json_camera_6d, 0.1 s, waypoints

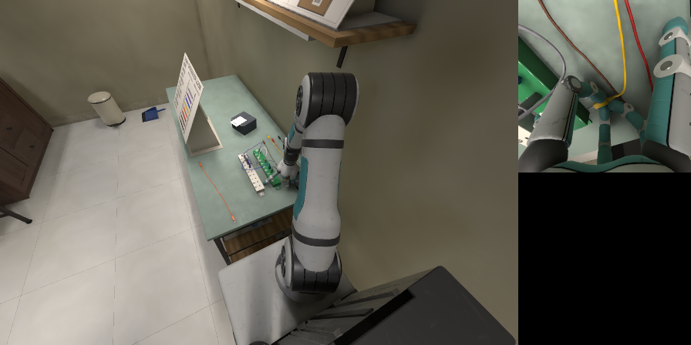R 138 42 967, 0 62 78, 50 68 -53, 8, tips 0 -11 133, 106 -34 135, 8 11 133, -7 10 133, -106 -34 135. Base. Head -25 51. Camera 780, 0 -63 -78
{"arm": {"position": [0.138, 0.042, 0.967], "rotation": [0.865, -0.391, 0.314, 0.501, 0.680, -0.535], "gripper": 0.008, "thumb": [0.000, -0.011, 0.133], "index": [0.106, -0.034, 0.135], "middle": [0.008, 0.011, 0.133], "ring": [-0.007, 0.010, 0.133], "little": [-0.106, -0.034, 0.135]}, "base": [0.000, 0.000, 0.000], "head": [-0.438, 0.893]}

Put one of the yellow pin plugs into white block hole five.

{"arm": {"position": [0.138, 0.039, 0.962], "rotation": [0.865, -0.390, 0.315, 0.501, 0.677, -0.539], "gripper": 0.000, "thumb": [0.000, -0.008, 0.131], "index": [0.102, -0.033, 0.139], "middle": [0.006, 0.008, 0.131], "ring": [-0.005, 0.007, 0.131], "little": [-0.104, -0.033, 0.137]}, "base": [0.000, -0.001, 0.001], "head": [-0.434, 0.894]}
